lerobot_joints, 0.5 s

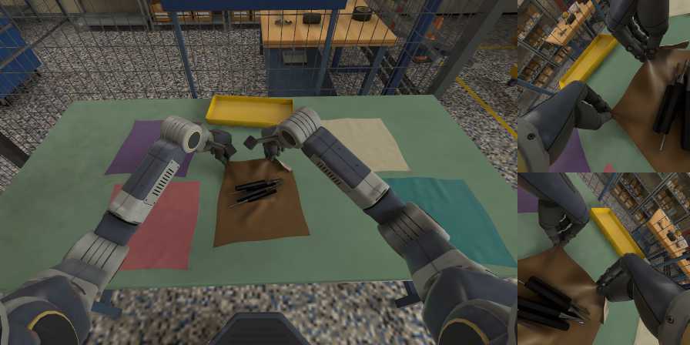R joints 19 51 -60 83 29 -74 27, 582 -34 925, 1 0 -100, 94 33 1, 0, tips 15 40 125, 21 50 126, 2 47 125, -13 47 122, -28 49 109. L joints 28 44 -54 84 31 -70 7, 589 107 904, 3 -2 -100, -92 39 -3, 0, tips 16 -41 124, 21 -52 126, 7 -45 125, -13 -47 122, -28 -49 109. Torso joints 599. Base. Head 0 52. Camera 109 0 1453, 61 0 -79, 0 -100 0
{"right_j1.pos": 18.7, "right_j2.pos": 51.5, "right_j3.pos": -60.1, "right_j4.pos": 83.3, "right_j5.pos": 28.5, "right_j6.pos": -74.4, "right_j7.pos": 26.8, "right_grip.pos": 0, "right_thumb_x.pos": 15.1, "right_thumb_y.pos": 39.6, "right_thumb_z.pos": 124.9, "right_index_x.pos": 20.9, "right_index_y.pos": 50.0, "right_index_z.pos": 125.6, "right_middle_x.pos": 2.3, "right_middle_y.pos": 46.7, "right_middle_z.pos": 125.1, "right_ring_x.pos": -12.7, "right_ring_y.pos": 47.0, "right_ring_z.pos": 121.8, "right_little_x.pos": -28.1, "right_little_y.pos": 48.6, "right_little_z.pos": 109.2, "left_j1.pos": 28.4, "left_j2.pos": 43.6, "left_j3.pos": -54.2, "left_j4.pos": 84.4, "left_j5.pos": 31.4, "left_j6.pos": -70.5, "left_j7.pos": 7.5, "left_grip.pos": 0, "left_thumb_x.pos": 15.9, "left_thumb_y.pos": -40.7, "left_thumb_z.pos": 124.3, "left_index_x.pos": 21.3, "left_index_y.pos": -52.4, "left_index_z.pos": 126.3, "left_middle_x.pos": 6.9, "left_middle_y.pos": -44.7, "left_middle_z.pos": 124.7, "left_ring_x.pos": -12.9, "left_ring_y.pos": -46.8, "left_ring_z.pos": 121.9, "left_little_x.pos": -27.8, "left_little_y.pos": -49.1, "left_little_z.pos": 109.4, "t1.pos": 599.3, "forward.pos": 0.0, "left.pos": 0.0, "turn_left.pos": 0.0, "pan.pos": -0.1, "tilt.pos": 52.1}

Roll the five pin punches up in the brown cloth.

{"right_j1.pos": 19.0, "right_j2.pos": 51.3, "right_j3.pos": -60.2, "right_j4.pos": 84.0, "right_j5.pos": 28.4, "right_j6.pos": -74.8, "right_j7.pos": 26.9, "right_grip.pos": 0, "right_thumb_x.pos": 18.8, "right_thumb_y.pos": 72.2, "right_thumb_z.pos": 108.7, "right_index_x.pos": 19.0, "right_index_y.pos": 31.2, "right_index_z.pos": 116.7, "right_middle_x.pos": 4.8, "right_middle_y.pos": 38.5, "right_middle_z.pos": 120.2, "right_ring_x.pos": -12.7, "right_ring_y.pos": 47.6, "right_ring_z.pos": 121.5, "right_little_x.pos": -28.0, "right_little_y.pos": 48.6, "right_little_z.pos": 109.2, "left_j1.pos": 28.5, "left_j2.pos": 44.0, "left_j3.pos": -53.9, "left_j4.pos": 84.7, "left_j5.pos": 31.7, "left_j6.pos": -71.1, "left_j7.pos": 7.5, "left_grip.pos": 0, "left_thumb_x.pos": 19.0, "left_thumb_y.pos": -71.8, "left_thumb_z.pos": 108.4, "left_index_x.pos": 19.0, "left_index_y.pos": -31.9, "left_index_z.pos": 116.9, "left_middle_x.pos": 4.9, "left_middle_y.pos": -38.9, "left_middle_z.pos": 120.8, "left_ring_x.pos": -12.9, "left_ring_y.pos": -47.1, "left_ring_z.pos": 121.9, "left_little_x.pos": -27.8, "left_little_y.pos": -49.8, "left_little_z.pos": 109.4, "t1.pos": 599.4, "forward.pos": 0.1, "left.pos": 0.1, "turn_left.pos": 0.0, "pan.pos": -0.1, "tilt.pos": 52.1}
